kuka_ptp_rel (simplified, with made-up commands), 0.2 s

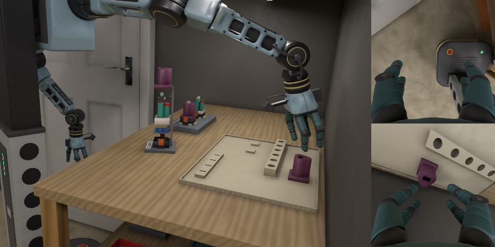R joints 91 84 -121 50 114 -50 -93, 390 -740 970, 27 -16 -95, 60 80 4, 54, tips 19 -35 131, 19 35 131, -19 35 131, -19 -35 131. L joints -9 38 -56 78 -161 43 -41, 181 248 608, 0 0 -100, 0 -100 0, 112, tips 19 66 131, 19 -66 131, -19 -66 131, -19 66 131. Torso joints 811. Base. Camera -372 -1151 1224, 63 73 -27, 77 -64 5

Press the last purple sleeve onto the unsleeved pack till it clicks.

R: PTP_REL {A1 -3.18, A2 -1.15, A3 -0.06, A4 -1.62, A5 3.77, A6 2.05, A7 -2.93}
R: GRIP(54.0)
L: PTP_REL {A1 -0.04, A2 0.02, A3 0.01, A4 0.03, A5 -0.05, A6 -0.03, A7 0.04}
